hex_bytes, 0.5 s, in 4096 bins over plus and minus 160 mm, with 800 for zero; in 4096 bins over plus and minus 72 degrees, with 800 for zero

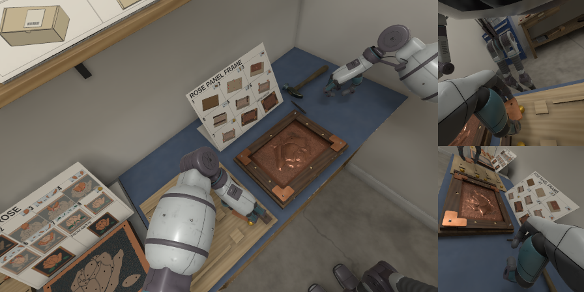R 396 702 642, 0 100 0, -100 0 1, 11, tips 24 36 133, 26 81 135, 8 54 93. L -40 703 173, 1 100 -2, -88 2 47, 55, tips 21 -20 153, 29 -95 154, 5 -96 154. Base. Camera 1607, -14 84 53, 99 16 0

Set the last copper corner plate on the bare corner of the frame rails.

800800800800800800E7780080080080080080080080080027676178B7F27EA435A94800800800800800800800800800800800800
